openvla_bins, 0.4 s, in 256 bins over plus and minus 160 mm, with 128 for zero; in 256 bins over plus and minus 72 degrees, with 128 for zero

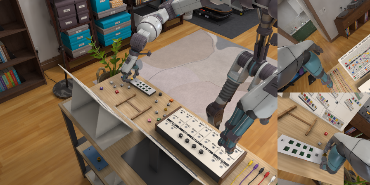R -45 -84 1482, 17 66 73, -81 52 -28, 7, tips 24 38 133, 26 76 136, 9 55 79. L 267 95 574, 1 75 66, 86 -35 38, 119, tips 22 14 152, 30 -130 154, 6 -130 154. Base. Camera 936, -1 -75 -66

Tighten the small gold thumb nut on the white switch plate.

127 128 127 127 91 96 14 128 129 128 128 128 128 128 128 129 128 128 128 128 128 128 255 128 128 128 128 128 128 128 128 128 128 128 128
